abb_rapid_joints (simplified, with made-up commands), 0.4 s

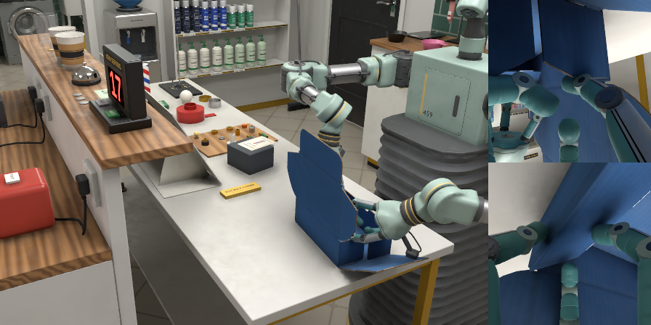R joints 90 19 -93 103 -133 97 151, 509 -17 859, 21 8 -97, 9 99 10, 46, tips 0 -32 147, 25 17 146, -27 16 146. L joints 49 55 -52 107 -108 57 77, 542 174 861, 40 -69 -61, 66 67 -32, 9, tips 0 0 147, 16 -10 109, -16 -10 108. Torso joints 285. Base. Camera 1259 970 1531, -43 -80 -42, -88 47 0
T_ROB_R: MoveAbsJ [89.7,19.4,-93.1,102.8,-132.5,97.0,151.2], v10, fine, tool0;
T_ROB_R: g_MoveTo 46.4;
T_ROB_R: Set_thumb [0.0,-31.7,147.0];
T_ROB_R: Set_index [25.5,17.3,146.4];
T_ROB_R: Set_middle [-26.9,15.6,146.3];
T_ROB_L: MoveAbsJ [49.4,55.3,-52.3,107.4,-107.7,56.9,76.6], v10, fine, tool0;
T_ROB_L: g_MoveTo 9.4;
T_ROB_L: Set_thumb [0.0,-0.3,146.7];
T_ROB_L: Set_index [16.1,-9.8,108.6];
T_ROB_L: Set_middle [-16.1,-9.8,108.4];
Set_torso [284.6];
Set_base [0.0,0.0,0.0];

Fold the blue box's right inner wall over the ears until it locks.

T_ROB_R: MoveAbsJ [91.6,15.1,-96.8,99.6,-133.3,101.0,151.0], v50, fine, tool0;
T_ROB_R: g_MoveTo 47.2;
T_ROB_R: Set_thumb [0.0,-31.5,146.0];
T_ROB_R: Set_index [27.8,16.2,147.0];
T_ROB_R: Set_middle [-27.1,15.7,146.2];
T_ROB_L: MoveAbsJ [48.1,55.2,-52.2,107.1,-107.6,55.5,76.0], v20, fine, tool0;
T_ROB_L: g_MoveTo 13.8;
T_ROB_L: Set_thumb [0.0,6.7,149.7];
T_ROB_L: Set_index [17.8,-8.4,108.2];
T_ROB_L: Set_middle [-16.1,-9.9,108.5];
Set_base [-0.1,0.1,0.0];
